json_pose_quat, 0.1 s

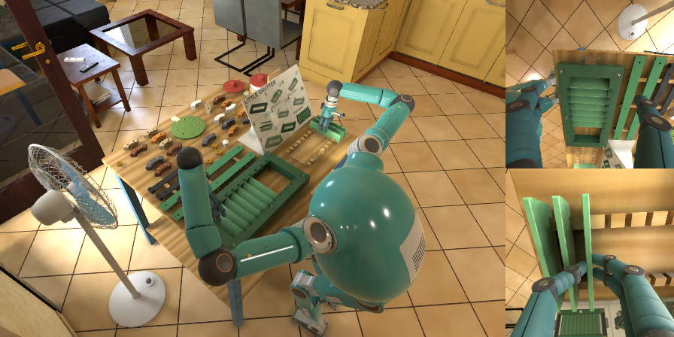R 354 -484 58, 1 0 -100, 10 99 0, 3, tips 0 -11 145, 12 9 147, -12 9 147. L 437 315 244, -2 -10 -99, 99 -11 -1, 126, tips 0 75 145, 12 -74 147, -12 -74 147. Base. Camera -60 744 1122, 39 -55 -74, -82 -57 0
{"right": {"position": [0.354, -0.484, 0.058], "rotation": [0.007, 0.052, 0.999, 0.002], "gripper": 0.003, "thumb": [0.000, -0.011, 0.145], "index": [0.012, 0.009, 0.147], "middle": [-0.012, 0.009, 0.147]}, "left": {"position": [0.437, 0.315, 0.244], "rotation": [0.031, 0.744, 0.667, -0.040], "gripper": 0.126, "thumb": [0.000, 0.075, 0.145], "index": [0.012, -0.074, 0.147], "middle": [-0.012, -0.074, 0.147]}, "base": [0.000, 0.000, 0.000]}

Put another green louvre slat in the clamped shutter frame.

{"right": {"gripper": 0.000, "thumb": [0.000, 0.015, 0.130], "index": [0.012, -0.011, 0.136], "middle": [-0.012, -0.012, 0.136]}}
